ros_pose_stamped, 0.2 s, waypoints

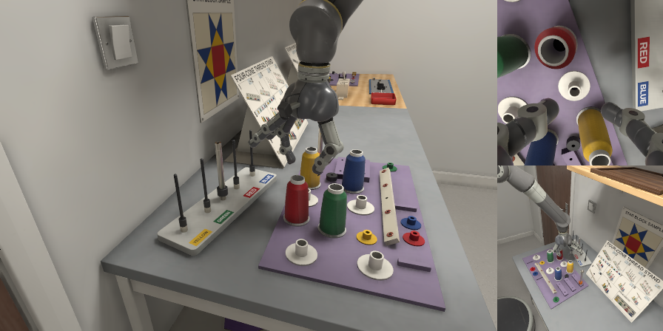R 619 -101 118, 6 -3 -100, 92 -39 7, 47, tips 0 -36 176, 30 124 157, 0 34 178, -30 125 157. Base. Camera 511 503 404, 33 -83 -44, -94 -35 -4
pose: {position: {x: 0.6189, y: -0.1012, z: 0.1177}, orientation: {x: 0.833, y: 0.552, z: 0.017, w: 0.029}}
gripper: {position: 0.0470}
thumb: {thumb_x: 0.0000, thumb_y: -0.0361, thumb_z: 0.1757}
index: {index_x: 0.0303, index_y: 0.1245, index_z: 0.1570}
middle: {middle_x: 0.0000, middle_y: 0.0342, middle_z: 0.1781}
ring: {ring_x: -0.0303, ring_y: 0.1247, ring_z: 0.1569}
base: {forward: 0.0000, left: 0.0000, turn_left: 0.000}

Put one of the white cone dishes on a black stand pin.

pose: {position: {x: 0.6124, y: -0.1073, z: 0.0896}, orientation: {x: 0.818, y: 0.574, z: 0.017, w: 0.024}}
gripper: {position: 0.0473}
thumb: {thumb_x: 0.0000, thumb_y: -0.0358, thumb_z: 0.1755}
index: {index_x: 0.0303, index_y: 0.1246, index_z: 0.1569}
middle: {middle_x: 0.0000, middle_y: 0.0344, middle_z: 0.1780}
ring: {ring_x: -0.0303, ring_y: 0.1248, ring_z: 0.1568}
